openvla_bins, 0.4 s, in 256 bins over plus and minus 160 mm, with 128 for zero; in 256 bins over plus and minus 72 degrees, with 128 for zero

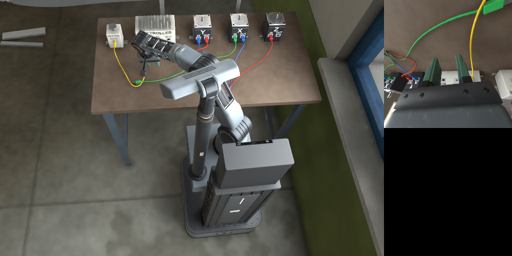R -185 -314 1521, 14 26 96, -99 4 13, 34. Base. Camera 2163, 3 -45 -89

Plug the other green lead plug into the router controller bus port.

98 148 142 126 117 134 91 128 128 128
